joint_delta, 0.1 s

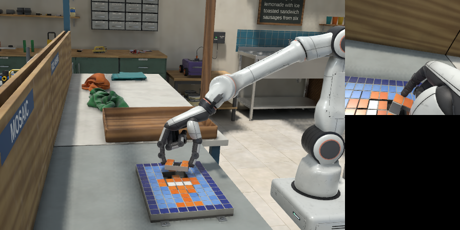R joints 8 -8 127 19 25 -8, 585 10 77, 12 33 -94, 94 -33 0, 47, tips 21 20 177, 22 112 178, 9 64 89, -15 60 80, -31 60 73. Torso joints 393. Base. Camera 818 1122 549, -18 -95 -27, -98 18 4

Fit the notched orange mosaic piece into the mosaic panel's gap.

R469483509321479753485t503531495i503471495m500500500r500501500l501500500
